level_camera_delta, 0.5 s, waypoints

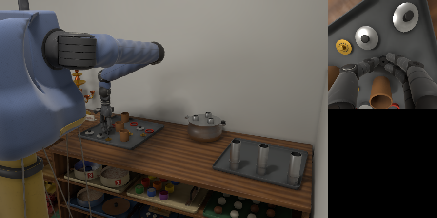R -371 797 1909, 0 100 1, -49 -1 87, 15, tips 0 -19 176, 15 19 178, -15 18 178. Base. Camera 823, 0 32 95, 100 1 0

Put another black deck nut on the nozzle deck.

R509462500501494500485t500515494i500491496m500489496 B500500500
